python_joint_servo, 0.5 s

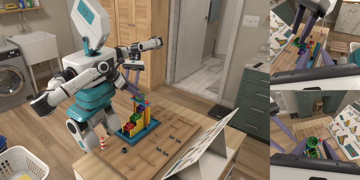R joints 101 51 -74 124 -89 65 26, 451 -51 273, 44 56 -70, 80 -61 1, 68. L joints 106 50 -79 135 -82 56 24, 351 0 254, 26 -66 -71, -93 -37 0, 48. Torso joints 325. Camera 987 -792 832, -52 69 -51, 81 59 -3
right.servo_j([1.761, 0.889, -1.284, 2.162, -1.552, 1.134, 0.447])
right.gripper.move(0.068)
left.servo_j([1.855, 0.867, -1.379, 2.354, -1.438, 0.986, 0.413])
left.gripper.move(0.048)
torso.move(0.325)

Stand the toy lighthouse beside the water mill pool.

right.servo_j([1.746, 0.905, -1.237, 1.800, -1.378, 1.211, 0.039])
left.servo_j([1.856, 0.441, -1.494, 2.248, -1.771, 0.895, 0.764])
torso.move(0.324)
